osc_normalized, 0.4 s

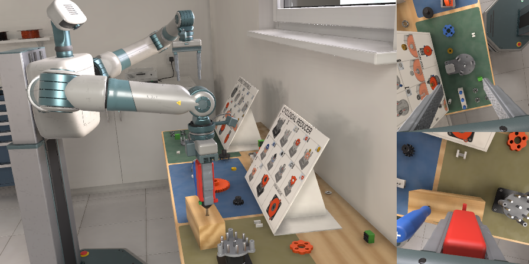R 615 -554 126, 0 0 -100, 30 -96 0, 42. L 486 318 313, 0 0 -100, -99 -13 0, 83. Base. Camera 716 -1596 606, -10 96 -28, 99 9 -6

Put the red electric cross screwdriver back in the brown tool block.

[0.001, 0.006, -0.010, 0.005, 0.005, 0.000, -0.03, 0.000, 0.000, 0.000, 0.000, 0.000, 0.000, -0.30, 0.000, 0.000, 0.000]
